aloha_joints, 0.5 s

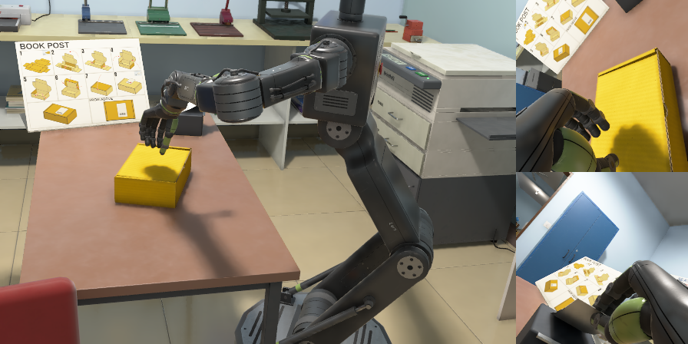R joints 46 75 -91 108 -81 -45 150, 500 -299 134, 78 24 -57, 55 17 82, 0, tips 15 42 123, 20 51 126, 4 52 125, -11 46 120, -28 49 109. L joints 85 70 -99 120 67 -42 6, 449 233 144, 14 11 -98, -66 76 -1, 30, tips 15 -25 124, 21 -70 125, 4 -69 125, -12 -69 122, -27 -71 109. Torso joints 434. Base. Camera -146 1644 762, 21 -89 -40, -96 -26 8
[1.481, 1.218, -1.729, 2.092, 1.174, -0.737, 0.103, 0.31, 0.015, -0.025, 0.124, 0.021, -0.070, 0.125, 0.004, -0.069, 0.125, -0.012, -0.069, 0.122, -0.027, -0.071, 0.109, 0.806, 1.310, -1.592, 1.890, -1.407, -0.794, 2.624, 0.00, 0.015, 0.042, 0.123, 0.020, 0.051, 0.126, 0.004, 0.052, 0.125, -0.011, 0.046, 0.120, -0.028, 0.049, 0.109, 0.434, 0.000, 0.000, 0.000]

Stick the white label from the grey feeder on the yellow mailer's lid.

[1.481, 1.218, -1.729, 2.091, 1.175, -0.737, 0.102, 0.31, 0.015, -0.025, 0.124, 0.021, -0.069, 0.125, 0.004, -0.069, 0.125, -0.012, -0.070, 0.122, -0.027, -0.071, 0.109, 0.866, 1.380, -1.529, 1.992, -1.292, -0.697, 2.545, 0.00, 0.017, 0.058, 0.116, 0.020, 0.038, 0.120, 0.004, 0.047, 0.122, -0.012, 0.046, 0.120, -0.028, 0.049, 0.109, 0.434, 0.000, 0.000, 0.000]
